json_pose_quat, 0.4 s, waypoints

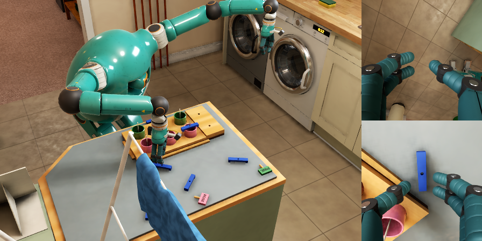R 504 -326 71, 1 -5 -100, 30 -95 5, 32, tips 0 -25 145, 12 24 147, -12 24 147. L 566 526 155, 1 -1 -100, -8 -100 1, 21, tips 0 19 145, 12 -19 147, -12 -18 146. Base. Camera 1183 -1200 1120, -43 65 -62, 84 54 -2
{"right": {"position": [0.504, -0.326, 0.071], "rotation": [0.025, 0.988, 0.152, 0.000], "gripper": 0.032, "thumb": [0.000, -0.025, 0.145], "index": [0.012, 0.024, 0.147], "middle": [-0.012, 0.024, 0.147]}, "left": {"position": [0.566, 0.526, 0.155], "rotation": [0.003, 0.999, -0.038, 0.004], "gripper": 0.021, "thumb": [0.000, 0.019, 0.145], "index": [0.012, -0.019, 0.147], "middle": [-0.012, -0.018, 0.146]}, "base": [0.000, 0.000, 0.000]}

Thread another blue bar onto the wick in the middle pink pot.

{"right": {"position": [0.505, -0.326, 0.065], "rotation": [0.029, 0.989, 0.148, 0.002], "gripper": 0.028, "thumb": [0.000, -0.022, 0.145], "index": [0.012, 0.020, 0.147], "middle": [-0.012, 0.019, 0.147]}, "left": {"position": [0.566, 0.527, 0.155]}}
